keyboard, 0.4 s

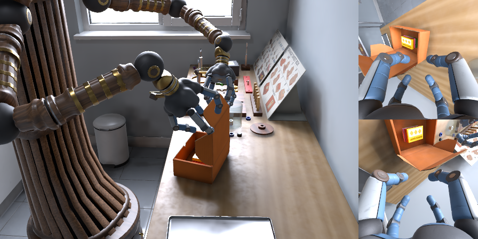R 67 506 989, 56 76 34, 78 -61 8, 80, tips 0 -50 179, 49 0 179, 0 49 179, -49 0 178. L 152 619 1355, -13 76 -64, -51 50 70, 67, tips 0 43 179, 43 0 179, 0 -43 179, -43 0 179. Base. Camera 799, -1 45 89, 100 3 0

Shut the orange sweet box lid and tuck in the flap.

R> d18 f17 s37 i16 q2 j4 z16 thumb 0 -6 0 index 6 0 0 middle 0 6 0 ring -6 0 0 L> d32 r28 s16 k4 q2 j3 z16 thumb 0 6 0 index 6 0 0 middle 0 -6 0 ring -6 0 0
